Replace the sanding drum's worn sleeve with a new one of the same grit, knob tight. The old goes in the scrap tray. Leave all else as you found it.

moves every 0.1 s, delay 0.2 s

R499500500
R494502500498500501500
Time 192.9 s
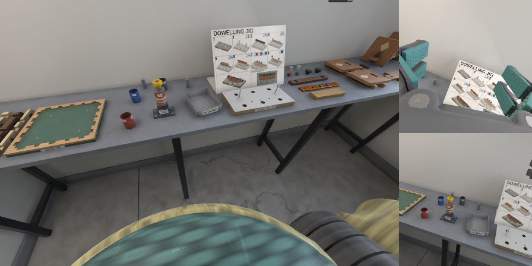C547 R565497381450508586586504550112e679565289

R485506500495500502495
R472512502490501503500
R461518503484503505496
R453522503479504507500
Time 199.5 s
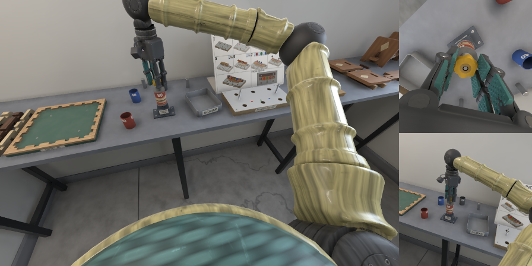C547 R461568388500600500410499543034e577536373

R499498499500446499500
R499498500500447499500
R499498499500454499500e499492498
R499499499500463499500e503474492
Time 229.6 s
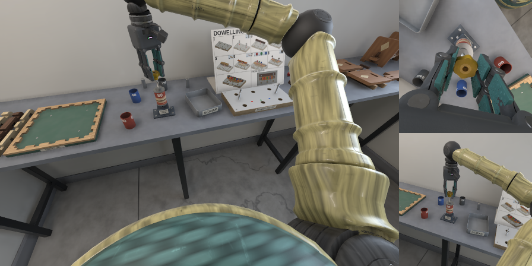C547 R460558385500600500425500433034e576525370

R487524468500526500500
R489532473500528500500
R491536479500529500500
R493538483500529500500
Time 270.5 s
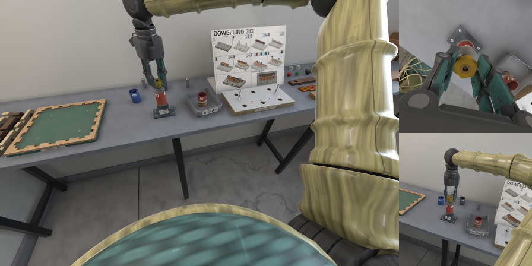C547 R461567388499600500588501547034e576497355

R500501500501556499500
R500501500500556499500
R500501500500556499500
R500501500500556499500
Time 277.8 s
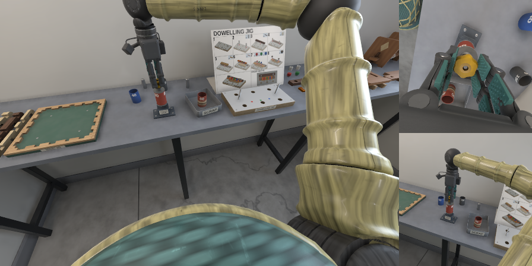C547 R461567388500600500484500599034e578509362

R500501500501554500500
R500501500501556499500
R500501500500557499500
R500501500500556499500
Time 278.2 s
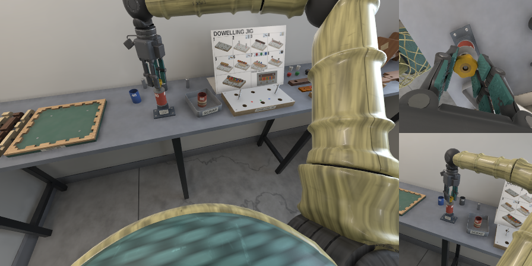C547 R461567388499600500560500580034e577501357

R500501500501556499500
R500501500501556499500
R500501500500556499500e490478484
R500501500500556499500
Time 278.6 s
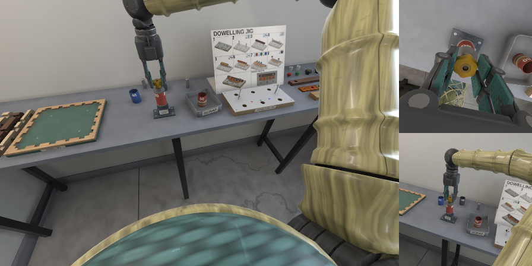C547 R461567388499600500600501509034e573491351

R501501500500557499500
R501501500501555499500
R501501500501552499500
R501501500500545498500
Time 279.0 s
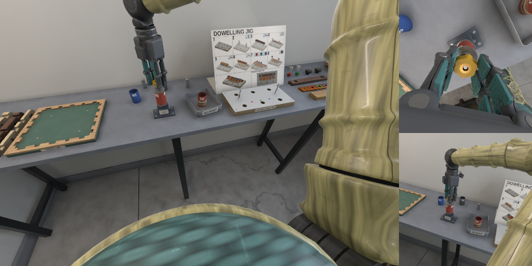C547 R461567388499600499574500432034e569481342

R501501500500529499500
R501501500500512499500
hold
hold
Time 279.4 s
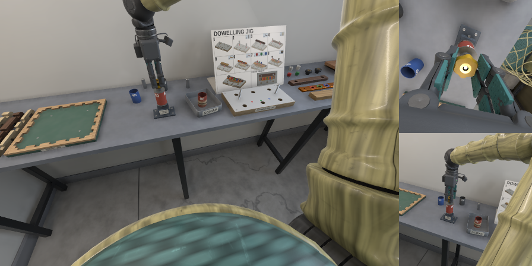C547 R461567388499600500528500404034e564475337

R500500500500500500500
hold
hold
hold
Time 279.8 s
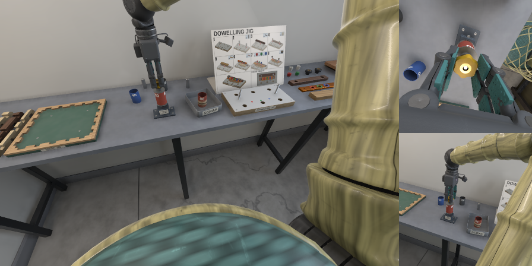C547 R461567388499600500526500403034e564474337

R500500500500500500500
hold
hold
hold
R500500500500499500515
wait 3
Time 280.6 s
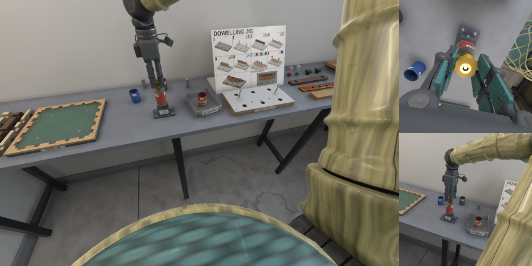C547 R461567388499600500526500403041e564474337

R499499499500498500500
R500500500500483499500
R501501500500466499500
R501501500500453500500
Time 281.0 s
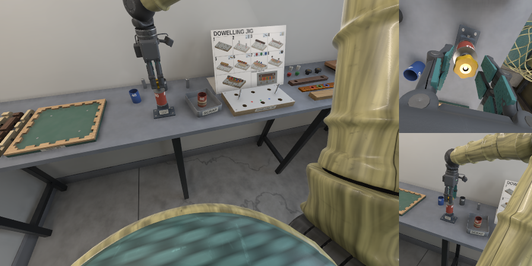C547 R461567388499600500530500405049e564476338

R500500500500447500500
R499499500500445500500
R499500500499445500500
R500500500499445500500
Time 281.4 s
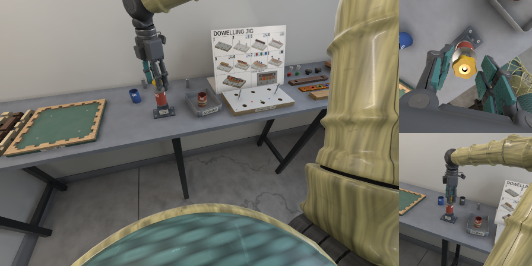C547 R461567388500600500585500447049e570485346

R500500500500444501500
R499500499500443501500
R499500499500444500500
R500500500500444500500
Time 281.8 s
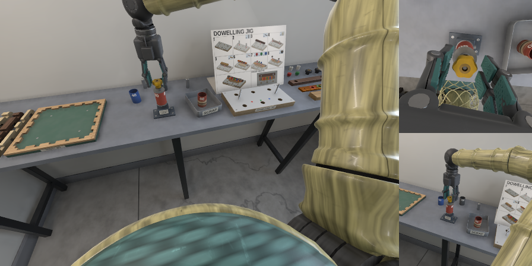C547 R461567388500600500596500527049e575496354

R500500500499444500500
R500500500499445500500
R499500500500446500500
R499500499500446500500
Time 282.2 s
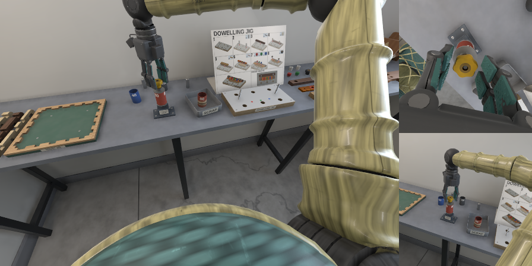C547 R461567388500600500545500589049e577505360

R500500499500447500500
R500500500500447500500e501521511
R500500500500446500500
R500501500500447500500
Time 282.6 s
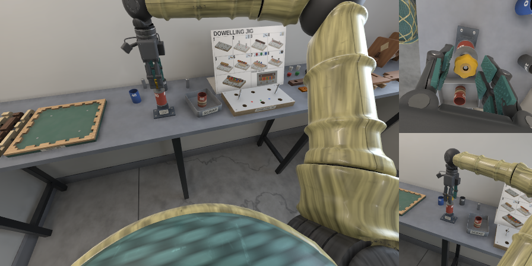C547 R461567388500600500467500595049e579513364

R499500500500447500500
R499499500500447499500
R499500500499447499500
R500500499499447500500e499519508
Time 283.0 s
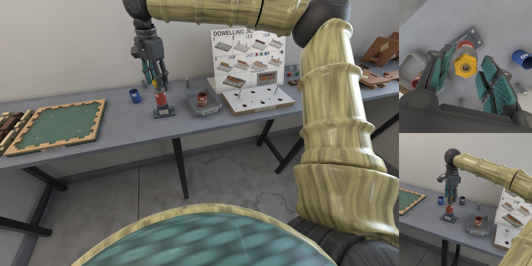C547 R461567388500600500409500542049e579521367

R500500499500446500500
R500500500500449500500
R499500500500453500500
R499500500500463500500
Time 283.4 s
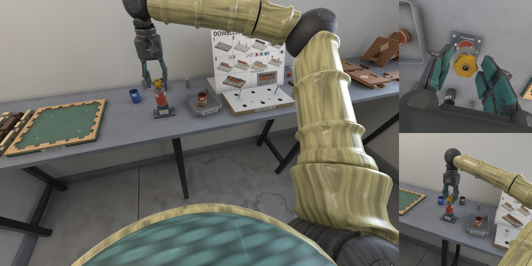C547 R461567388500600500406500465049e578528370

R500500500500481500500
hold
R500500499
R500500499500500500482
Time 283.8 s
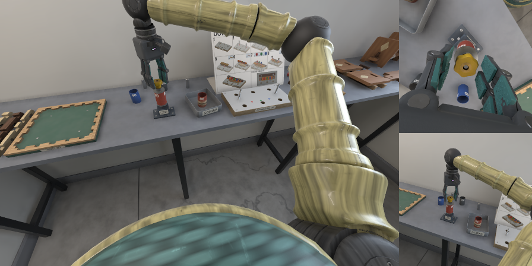C547 R461567388500600500430500429049e578530371

hold
hold
hold
R499500500500507500500
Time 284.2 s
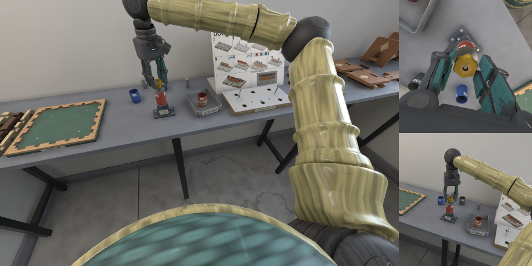C547 R461567388500600500430500429034e578530371

R499500500500523500500
R499500500500538500500e500492497
R499500500500547500500
R500500500500551500500
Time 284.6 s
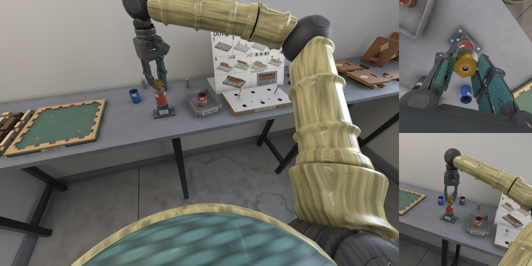C547 R461567388500600500415500447034e578528370

R500500500500553500500
R500500500500553500500
R500500500500554499500e499486494
R500500500500554499500
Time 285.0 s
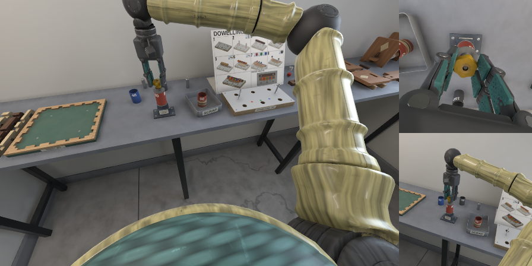C547 R461567388500600500402500519034e579521368

R500500500501554500500
R500500500501553500500
R500500500500553499500
R500500500500554499500
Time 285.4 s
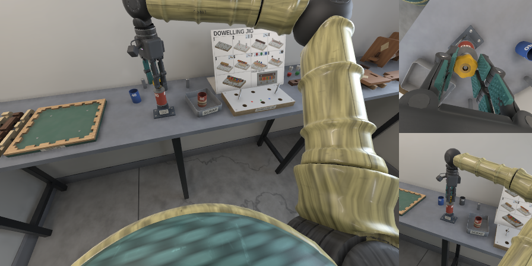C547 R461567388500600500445500584034e579514364

R500500500501554499500e498482491
R500500500501554499500
R500500500500554500500
R500500500501553500500
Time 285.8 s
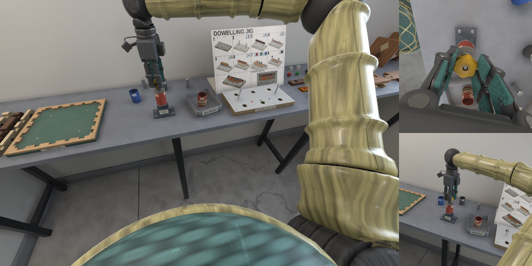C547 R461567388500600500522500598034e578506360

R500500500501554499500
R500500500500556499500
R500501500500556499500
R500501500501556499500
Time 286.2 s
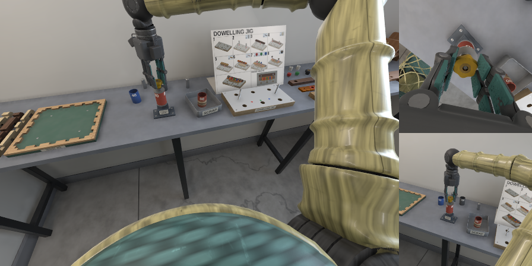C547 R461567388500600500585500552034e576497355

R500501500501556499500
R500501500500556499500e489478483
R500501500500557499500
R500501500500557499500
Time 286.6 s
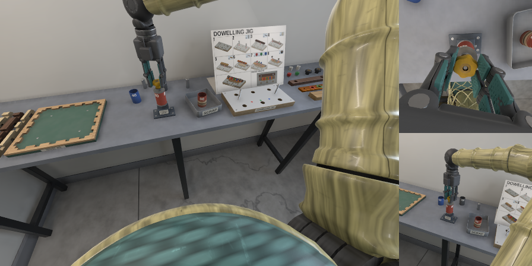C547 R461567388499600500596501472034e572487348

R500501500501552499500
R500501500501546499500
R501500500500532499500
R501500500500515499500
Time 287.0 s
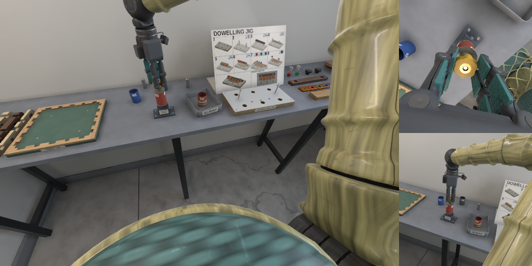C547 R461567388499600500547500412034e566477339

hold
hold
R500500500500500500500
hold
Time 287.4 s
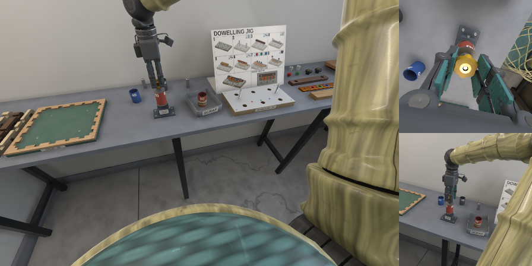C547 R461567388499600500526500404034e564475337

hold
hold
R500500500500499500515
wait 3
R500499499500498500500
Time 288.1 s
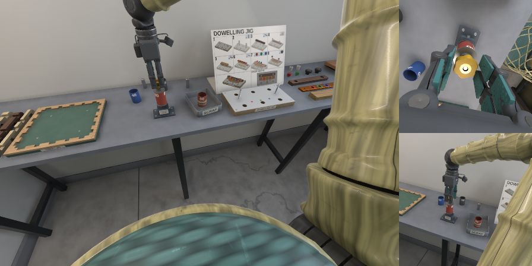C547 R461567388499600500527500404049e564475337

R500500500500484499500
R500500500500467499500
R500501501500454500500
R500500500500447500500
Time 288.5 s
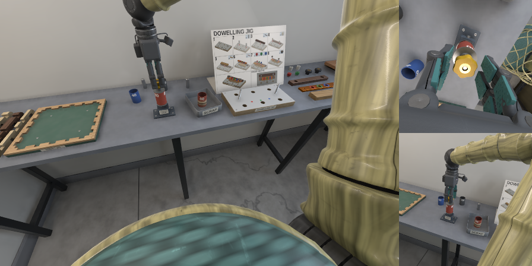C547 R461567388500600500542500409049e566478340

R500500500500445500500
R499500499499445500500
R500500499499444500500
R500500500499444501500
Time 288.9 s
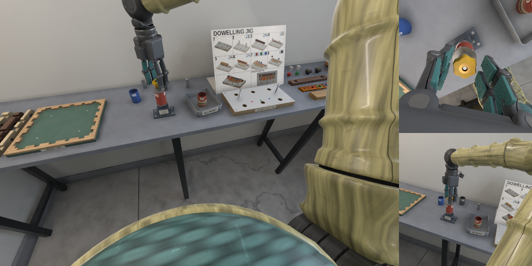C547 R461567388500600500594500465049e572488349

R500500500500444501500
R499500500500445500500
R499500500500444500500
R499500500499444500500
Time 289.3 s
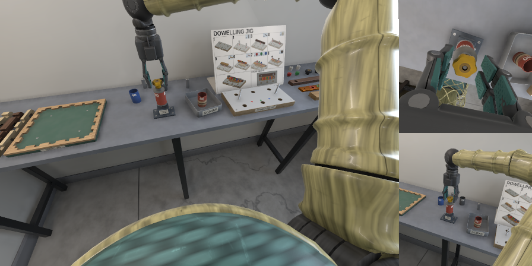C547 R461567388500600500589500546049e576498356

R500501500499445500500
R500500500500447500500
R500500499500446500500
R500500499500447500500
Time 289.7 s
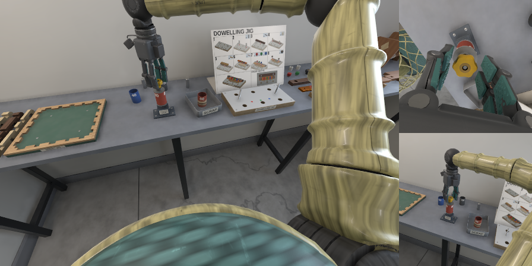C547 R461567388500600500526500597049e578507361

R499501500500447500500e501522511
R499500500500446500500
R500500500499446500500
R500499499499447500500
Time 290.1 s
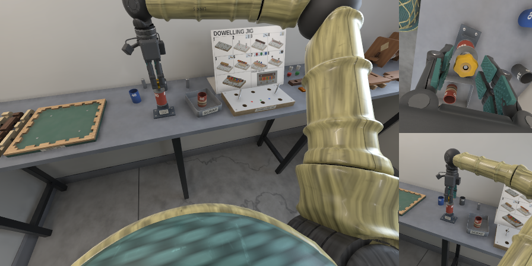C547 R461567388500600500449500586049e579516365

R500500499500447500500
R499501500500447500500
R499500500500446500500
R499499500500447500500e498517507
